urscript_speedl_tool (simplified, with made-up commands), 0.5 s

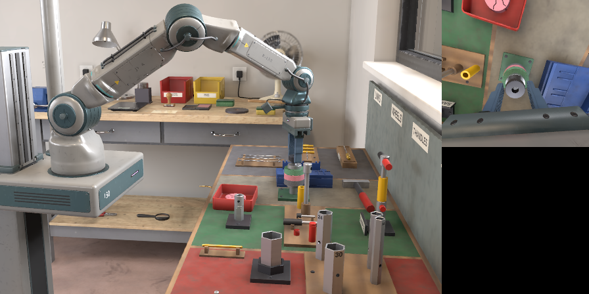R 212 401 1496, 0 100 0, -19 0 98, 43. Base. Camera 522, 0 24 97, 100 0 0

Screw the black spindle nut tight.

speedl(in_tool([0.001, 0.000, 0.000, 0.00, 0.00, -0.03]), a=5)
rq_move(240)
set_base([0.000, 0.000, 0.000])
